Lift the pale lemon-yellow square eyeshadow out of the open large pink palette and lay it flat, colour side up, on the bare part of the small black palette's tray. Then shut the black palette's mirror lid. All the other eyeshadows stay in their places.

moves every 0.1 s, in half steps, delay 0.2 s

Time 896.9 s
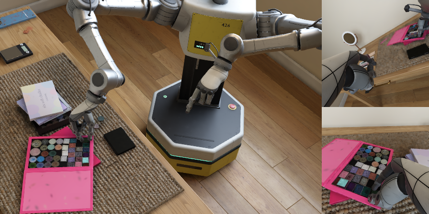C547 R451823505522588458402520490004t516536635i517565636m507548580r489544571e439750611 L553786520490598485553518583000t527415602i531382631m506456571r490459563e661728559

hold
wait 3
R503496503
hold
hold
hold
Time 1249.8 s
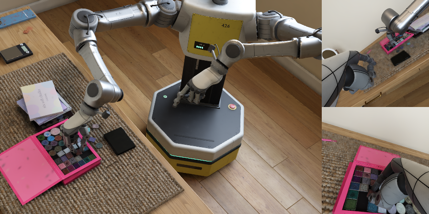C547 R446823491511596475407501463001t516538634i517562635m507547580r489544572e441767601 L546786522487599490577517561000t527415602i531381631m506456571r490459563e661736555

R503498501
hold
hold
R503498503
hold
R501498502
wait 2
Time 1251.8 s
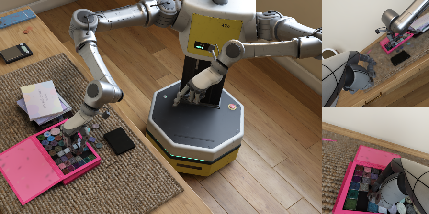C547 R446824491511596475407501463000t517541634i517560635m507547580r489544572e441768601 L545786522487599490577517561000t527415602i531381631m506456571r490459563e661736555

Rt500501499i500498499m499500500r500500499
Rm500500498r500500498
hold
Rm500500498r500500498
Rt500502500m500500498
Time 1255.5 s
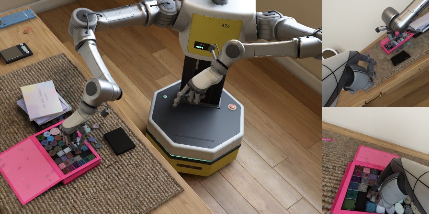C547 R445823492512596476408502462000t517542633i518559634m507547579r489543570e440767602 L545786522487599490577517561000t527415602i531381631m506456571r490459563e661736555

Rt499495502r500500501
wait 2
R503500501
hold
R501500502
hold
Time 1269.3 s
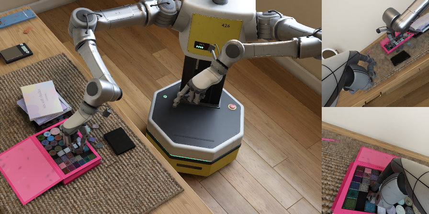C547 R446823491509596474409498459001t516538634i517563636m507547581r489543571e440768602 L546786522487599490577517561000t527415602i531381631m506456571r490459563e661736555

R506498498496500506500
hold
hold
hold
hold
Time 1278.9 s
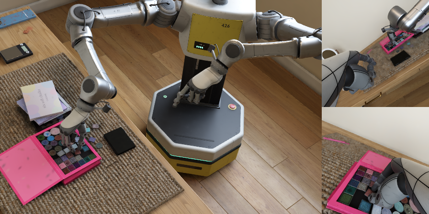C547 R444823492510596474420492441001t516538635i517563636m507547581r489543571e436767608 L545786522487599490577517561000t527415602i531381631m506456571r490459563e661736555

hold
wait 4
R502498499
hold
hold
R501496502
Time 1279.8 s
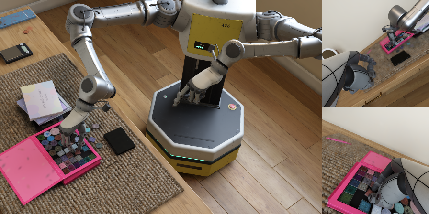C547 R444823492511596474421493440001t516538635i517563636m507547581r489543571e436767608 L546786522487599490577517561000t527415602i531381631m506456571r490459563e661736555

hold
R500496500
hold
hold
R501498502
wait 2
R500496500
hold
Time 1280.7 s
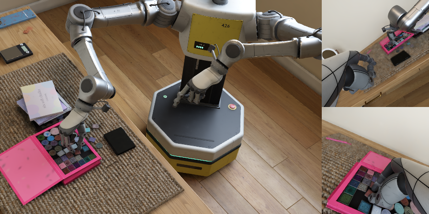C547 R444823492511596474421493440001t516537635i517563636m507547581r489543571e436767608 L546786522487599490577517561000t527415602i531381631m506456571r490459563e661736555

hold
R501498502
hold
hold
R501496502
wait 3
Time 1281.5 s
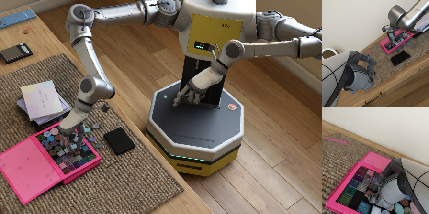C547 R443823492511596474421493440002t516537635i517563636m507547581r489543571e436767608 L545786522487599490577517561000t527415602i531381631m506456571r490459563e661736555

hold
R505496502
R507496501500508500500
R507496501498516501500
R508498499500518500500
R508498499500518500500
R506498498500516500500
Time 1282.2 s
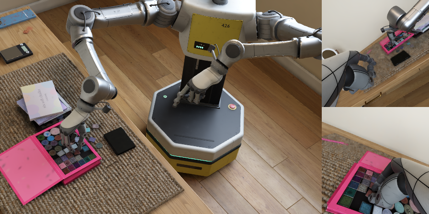C547 R444823492509596473415492447002t516537635i517563636m507547581r489543571e437768606 L546786522487599490577517561000t527415602i531381631m506456571r490459563e661736555

R504498500500514500500
hold
hold
hold
R500498500504500494500
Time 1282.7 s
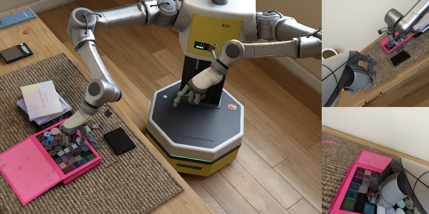C547 R445823491506596472411493456002t516537635i517563636m507547581r489543571e439768603 L545786522487599490577517561000t527415602i531381631m506456571r490459563e661736555

R497498499507500486500
R497498499
hold
R503496501500500500500
hold
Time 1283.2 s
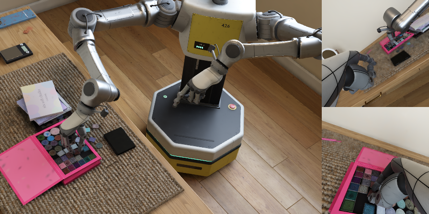C547 R444824491512596475411500455002t516537635i517563636m507547581r489543571e439768603 L545786522487599490577517561000t527415602i531381631m506456571r490459563e661736555

hold
R501498502501500497500
R501498502503500497500
hold
hold
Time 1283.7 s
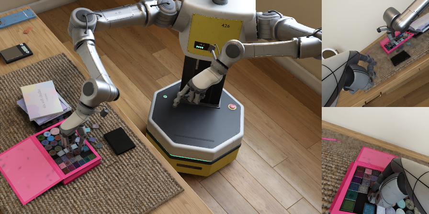C547 R444824491514596476411502455002t516537635i517563636m507547581r489543571e439768603 L545786522487599490577517561000t527415602i531381631m506456571r490459563e661736555

hold
hold
R503498501
hold
hold
hold
hold
R501498502
hold
hold
hold
R503498501
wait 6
R503496503
hold
Ri500501500
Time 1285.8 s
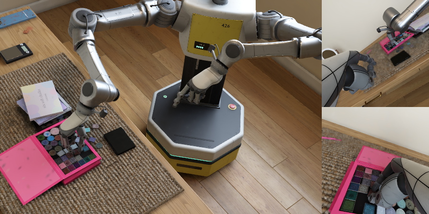C547 R444824491514596477410502455002t516537635i517563636m507547581r489543571e440768602 L545786522487599490577517561000t527415602i531381631m506456571r490459563e661736555

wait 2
Rt501505500i500497500
Rt501506500i500495500
Rt501506500
Rt501505500i501495500
Rt501504499i501496499m500500499r500500499
Rm500500497r500500498
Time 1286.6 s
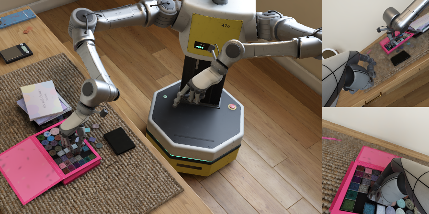C547 R444824491514596477410502455000t517542635i517560636m507547581r489543571e439768602 L546786522487599490577517561000t527415602i531381631m506456571r490459563e661736555

Rr500500497
Rm500500497
Rr500500498
hold
Rt500505499i500496499
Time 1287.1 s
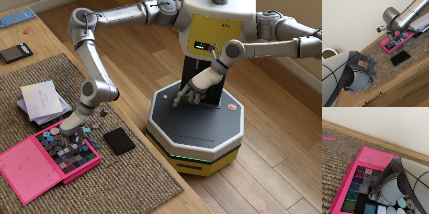C547 R444824491514596477410502455000t517542635i518560636m507547577r489544569e439768602 L546786522487599490577517561000t527415602i531381631m506456571r490459563e661736555

Rm500500499
hold
hold
hold
hold
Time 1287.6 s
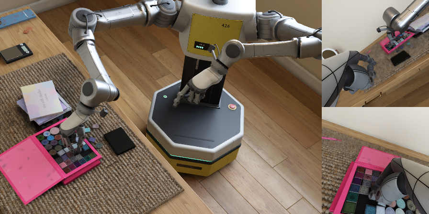C547 R444824491514596477410502455000t517542635i517560636m507547576r489544568e439768602 L546786522487599490577517561000t527415602i531381631m506456571r490459563e661736555

hold
hold
R501494502t500503499i500497499
R501490502t500497499i500503500m500500502r500500501
R503486501t498488499i499511500m500499503r500500503
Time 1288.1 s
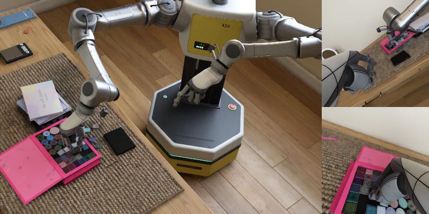C547 R444824491514596477410502455000t517543635i517559636m507547576r489544568e439768602 L546786522487599490577517561000t527415602i531381631m506456571r490459563e661736555

R503484501t498485499i499515499m500499504r500500504
R503482501t498487500m500500502
R501482502m500500502r500500501
R501488502e505490496
R501492502e504496494
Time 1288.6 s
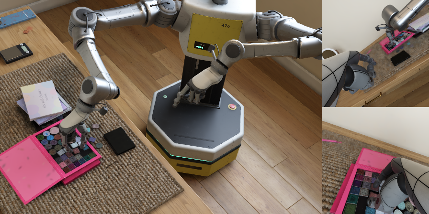C547 R444820491514596477411502455017t515527634i517574635m507547580r489543571e440766603 L546786522487599490577517561000t527415602i531381631m506456571r490459563e661736555

Re503498497
hold
hold
hold
R500498504497498493500t501505500i500499501
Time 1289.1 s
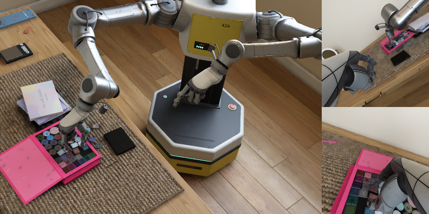C547 R444819491514596477411502455018t515526634i517575635m507547581r489543571e440765603 L545786522487599490577517561000t527415602i531381631m506456571r490459563e661736555

R497500508496496484500t501507500i500495501
R491500510493492479500i500496500
R491500510492490475500t501504500i500494500
R491502510494492474500t500504499i500494499m500500499
R495502509493492479500t501514496i502485496m500500497r500500498
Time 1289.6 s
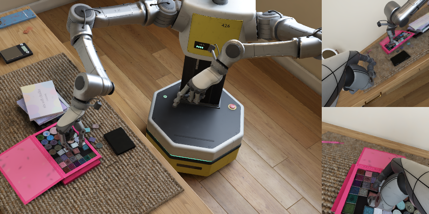C547 R443820492529592474414513451009t516533634i517570636m507547581r489543571e437766608 L545786522487599490577517561000t527415602i531381631m506456571r490459563e661736555

R499504507497494488500t500501500i500498500m500501500r501500500
R502504506498498496500t500506498i501494498m500500499r500500499
R504504505t499493502i499506502m500500502r500500501
R503504503m500500501
hold
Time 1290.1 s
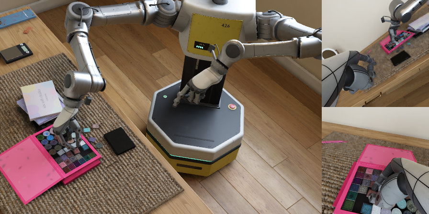C547 R443821493539588473418520447000t517540633i518561634m507547579r489543571e435767611 L546786522487599490577517561000t527415602i531381631m506456571r490459563e661736555

hold
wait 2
R503498503
R503500503
R501500502
hold
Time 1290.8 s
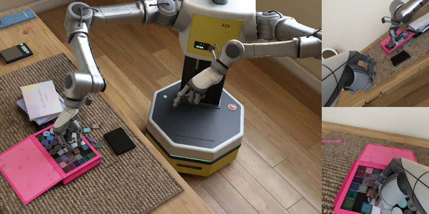C547 R443822494539588473417520447006t516535634i517566635m507547580r489543571e435767611 L545786522487599490577517561000t527415602i531381631m506456571r490459563e661736555

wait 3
R503498501
hold
R503500503
hold
R501498502
hold
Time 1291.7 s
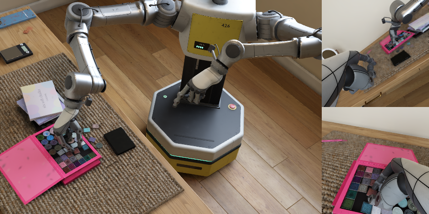C547 R443823494539588473417520447006t516535634i517566635m507547580r489543571e435768611 L546786522487599490577517561000t527415602i531381631m506456571r490459563e661736555

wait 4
R503498501
hold
hold
hold
R503498503
hold
hold
hold
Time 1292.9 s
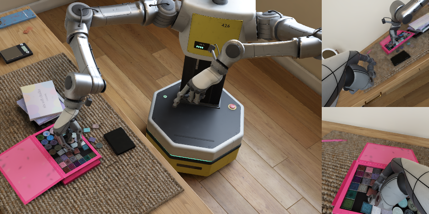C547 R443823494539588473417520447006t516535634i517566635m507547580r489543571e435768611 L545786522487599490577517561000t527415602i531381631m506456571r490459563e661736555

hold
R503496503
hold
hold
R503498503
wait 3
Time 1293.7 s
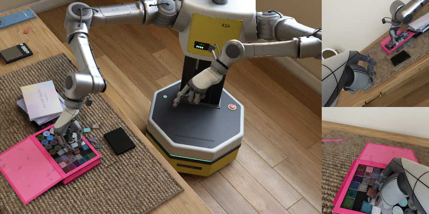C547 R444823494539588473418520447006t516535634i517566636m507547580r489543571e435768611 L545786522487599490577517561000t527415602i531381631m506456571r490459563e661736555

R503496503
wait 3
R501498502
R500498500
R502498499
R505496496
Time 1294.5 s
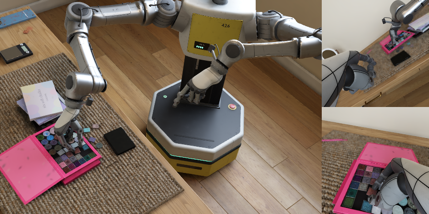C547 R444823494539588473417520447006t516535634i517566636m507547580r489543571e435768612 L546786522487599490577517561000t527415602i531381631m506456571r490459563e661736555

R505496496
R507498495
R507498497
R507496495
R505496496
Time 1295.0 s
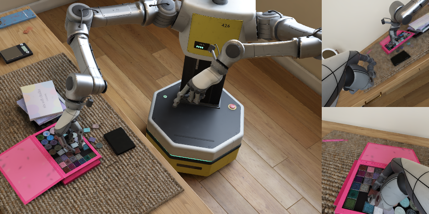C547 R444823493539588473417520447006t516535634i517566636m507547580r489543571e435768610 L545786522487599490577517561000t527415602i531381631m506456571r490459563e661736555

R505498496
R505498496
hold
R504496498
hold
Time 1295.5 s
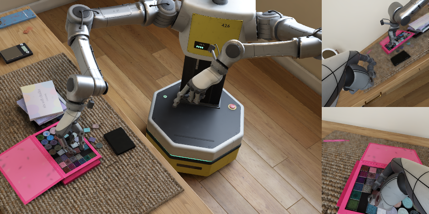C547 R445823491539588473418520447006t516535634i517566636m507547580r489543571e436768609 L545786522487599490577517561000t527415602i531381631m506456571r490459563e661736555

hold
hold
hold
R503498503
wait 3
R503496503
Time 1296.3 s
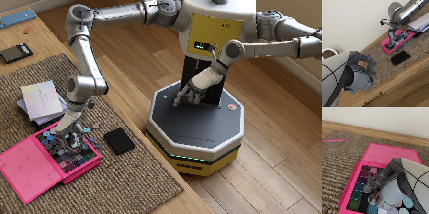C547 R446823491539588473418520447006t516535634i517566636m507547580r489543571e436768608 L545786522487599490577517561000t527415602i531381631m506456571r490459563e661736555

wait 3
R503498503
hold
hold
R503496503
hold
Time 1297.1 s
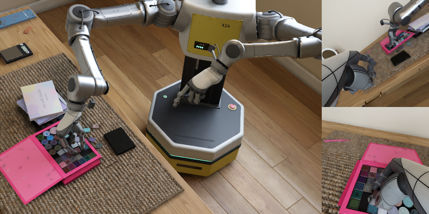C547 R446823491539588473417520447006t516535634i517566636m507547581r489543571e436768609 L546786522487599490577517561000t527415602i531381631m506456571r490459563e661736555

hold
hold
hold
R505498502
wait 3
R503496503
hold
hold
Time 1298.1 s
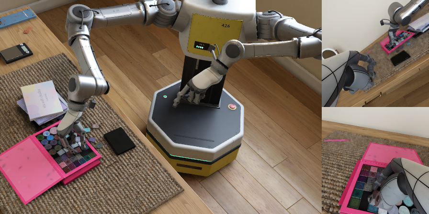C547 R447823491539588473417520447006t516535634i517566636m507547581r489543571e436768609 L545786522487599490577517561000t527415602i531381631m506456571r490459563e661736555

hold
hold
R503498503
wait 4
R503496503
hold
hold
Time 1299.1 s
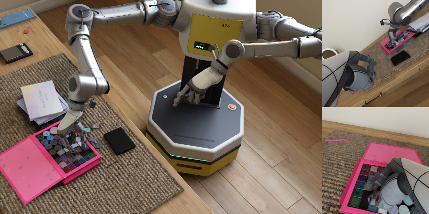C547 R447823492539588473417520447006t516535634i517566636m507547581r489543571e436768609 L546786522487599490577517561000t527415602i531381631m506456571r490459563e661736555

R503498501
R503498503
hold
hold
hold
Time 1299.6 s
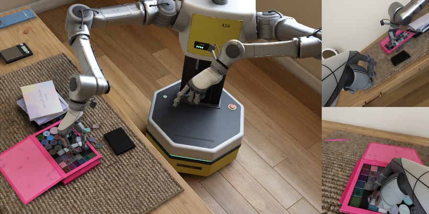C547 R447823492539588473417520447006t516535634i517566636m507547581r489543571e435768609 L546786522487599490577517561000t527415602i531381631m506456571r490459563e661736555

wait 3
R498498501
R494498500
R492496501
R493496503
hold
hold
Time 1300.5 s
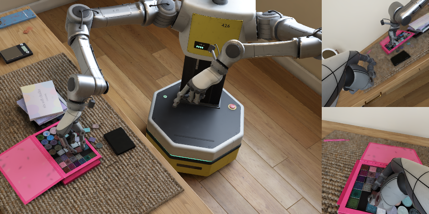C547 R445823492539588473418520447006t516535634i517566636m507547580r489543571e435768610 L545786522487599490577517561000t527415602i531381631m506456571r490459563e661736555

hold
R501496502
R501492502
R503490501
R503488501
R503488501
R501488502
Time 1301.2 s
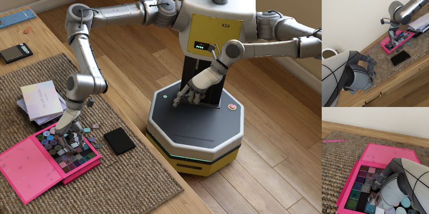C547 R445822492539588473417520447006t516535634i517566636m507547580r489543571e435768610 L545786522487599490577517561000t527415602i531381631m506456571r490459563e661736555

hold
hold
hold
R488496498500494500500
R472496494500488500500
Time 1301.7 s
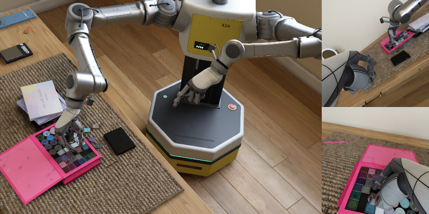C547 R445821492539588473417520447006t516535634i517566636m507547580r489543571e435767610 L546786522487599490577517561000t527415602i531381631m506456571r490459563e661736555

R456496492500484500500e506498489
R449498491500482500500e508500484
R453496491498484501500e508508482
R463498494498488501500
R477502497
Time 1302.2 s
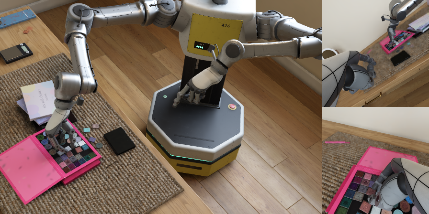C547 R435821490542588478425521437006t516535634i517566636m507547580r489543571e436768608 L545786522487599489577517561000t527415602i531381631m506456571r490459563e661736555

R489506500500498500500
R496504502
hold
hold
hold
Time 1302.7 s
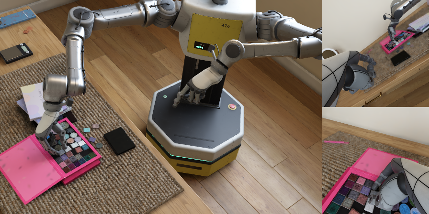C547 R430822489544588480428521434006t516535634i517566636m507547580r489543571e437769606 L546786522487599490577517561000t527415602i531381631m506456571r490459563e661736555

R503498503
hold
R503500503
hold
R502498504
hold
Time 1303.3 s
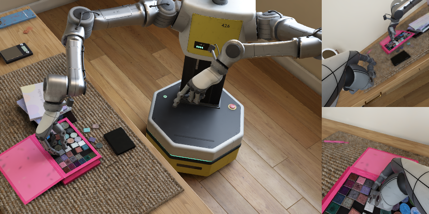C547 R431823489543588480428520434006t516535634i517566636m507547580r489543571e437769607 L546786522487599490577517561000t527415602i531381631m506456571r490459563e661736555

hold
hold
hold
R503498501
hold
R503498501
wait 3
R503498503
hold
R501498502
hold
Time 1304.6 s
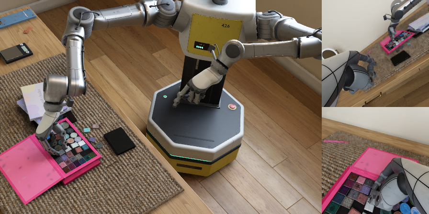C547 R431823489543588480428520434006t516535634i517566636m507547580r489543571e437769607 L545786522487599490577517561000t527415602i531381631m506456571r490459563e661736555

hold
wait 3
R503498503
hold
hold
hold
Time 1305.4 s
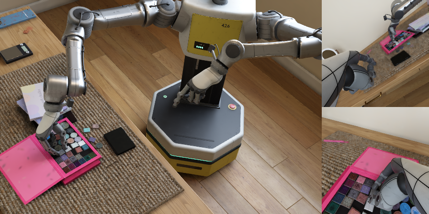C547 R431823490543588480428520434006t516535634i517566636m507547580r489543571e437769607 L545786522487599490577517561000t527415602i531381631m506456571r490459563e661736555

R503496503
hold
hold
hold
R505498502
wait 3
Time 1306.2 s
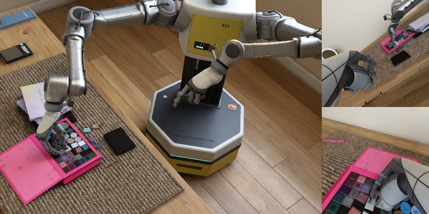C547 R431823490543588480428520434006t516535634i517566636m507547581r489543571e436769607 L546786522487599490577517561000t527415602i531381631m506456571r490459563e661736555

R501496502
R500494500
hold
R503492501
R503490501
R501490502
R501492502
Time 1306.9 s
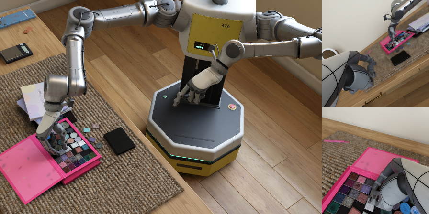C547 R431822489544588480428520434006t516535634i517566636m507547581r489543571e437769607 L545786522487599490577517561000t527415602i531381631m506456571r490459563e661736555

hold
hold
hold
R504498505501508502500
R507496506501518502500
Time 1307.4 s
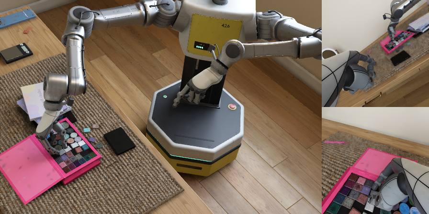C547 R431821489543588480428520434006t516535634i517566636m507547581r489543571e437769607 L545786522487599490577517561000t527415602i531381631m506456571r490459563e661736555

R508494508498528501500
R509496507498534501500
R509498507500538500500
R508496508500538500500
R509496507500538500500
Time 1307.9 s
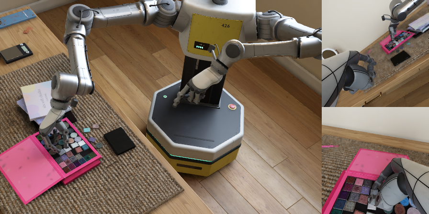C547 R432821490536588469413520455006t516535634i517566636m507547580r489543571e436768609 L546786522487599490577517561000t527415602i531381631m506456571r490459563e661736555

R509496507500538500500
R509496507500536500500e511494480
R511496506500536500500
R511496506500536500500
R509498507503536501500
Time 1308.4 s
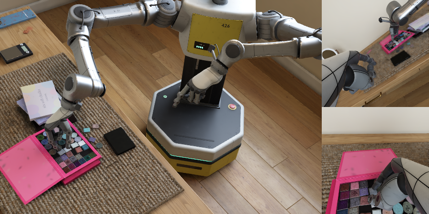C547 R433820491523588458403520487006t516535634i517566636m507547580r489543571e437767606 L545786522487599490577517561000t527415602i531381631m506456571r490459563e661736555

R509496507503538501500
R511496506500538500500
R511496506500536500500
R511498506502536499500
R511498506503538501500e528498463
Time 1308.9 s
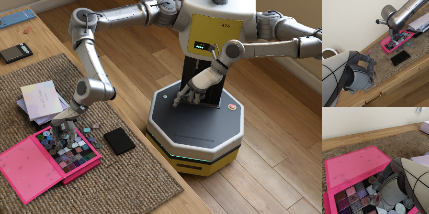C547 R434820493508588453404520521006t516535634i517566636m507547580r489543571e441767600 L546786522487599490577517561000t527415602i531381631m506456571r490459563e661736555

R513498505501538502500
R511496506500538500500
R509500507502536499500
R508500503502530499500
R507500501501524502500
